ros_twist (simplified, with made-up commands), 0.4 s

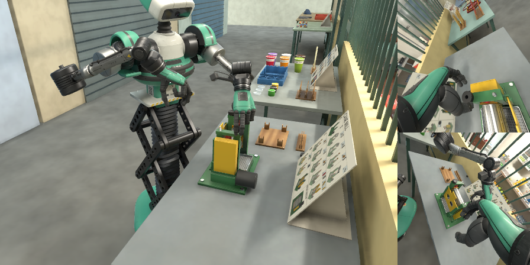R 415 -223 333, -1 0 -100, 35 94 0, 42, tips 15 18 124, 24 76 126, 6 76 125, -10 41 66, -21 39 59. L 569 -59 235, 0 1 -100, -77 64 0, 48, tips 15 -12 124, 24 -75 125, 6 -75 125, -10 -40 58, -22 -41 53. Base. Camera 1243 -782 706, -70 56 -44, 63 78 -1

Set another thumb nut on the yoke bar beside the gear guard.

right_twist: {linear: {x: 0.000, y: 0.000, z: 0.000}, angular: {x: 0.00, y: 0.00, z: 0.00}}
right_gripper: {position: 0.043}
right_thumb: {thumb_x: 0.000, thumb_y: 0.000, thumb_z: 0.000}
right_index: {index_x: 0.000, index_y: 0.000, index_z: 0.000}
right_middle: {middle_x: 0.000, middle_y: 0.000, middle_z: 0.000}
right_ring: {ring_x: 0.000, ring_y: 0.000, ring_z: 0.000}
right_little: {little_x: 0.000, little_y: 0.000, little_z: 0.000}
left_twist: {linear: {x: 0.004, y: -0.001, z: -0.002}, angular: {x: 0.01, y: 0.00, z: 0.01}}
left_gripper: {position: 0.061}
left_thumb: {thumb_x: 0.000, thumb_y: 0.003, thumb_z: 0.000}
left_index: {index_x: 0.000, index_y: -0.006, index_z: 0.001}
left_middle: {middle_x: 0.000, middle_y: -0.007, middle_z: 0.001}
left_ring: {ring_x: 0.000, ring_y: 0.000, ring_z: 0.009}
left_little: {little_x: 0.001, little_y: 0.005, little_z: 0.013}
cmd_vel: {linear: {x: 0.000, y: 0.000}, angular: {z: 0.000}}
